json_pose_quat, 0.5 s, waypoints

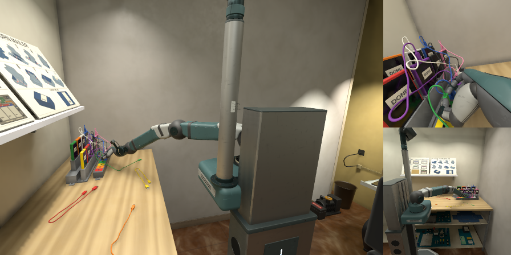R 640 663 65, 4 85 -52, 100 -3 3, 4, tips 17 33 107, 19 60 108, 6 45 63. Base. Camera -572 438 501, 94 -27 -20, -28 -96 3
{"arm": {"position": [0.640, 0.663, 0.065], "rotation": [0.331, -0.620, -0.614, -0.360], "gripper": 0.004, "thumb": [0.017, 0.033, 0.107], "index": [0.019, 0.060, 0.108], "middle": [0.006, 0.045, 0.063]}, "base": [0.000, 0.000, 0.000]}

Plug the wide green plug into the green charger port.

{"arm": {"position": [0.640, 0.662, 0.051], "rotation": [0.331, -0.620, -0.613, -0.361], "gripper": 0.000, "thumb": [0.019, 0.043, 0.102], "index": [0.020, 0.051, 0.102]}}
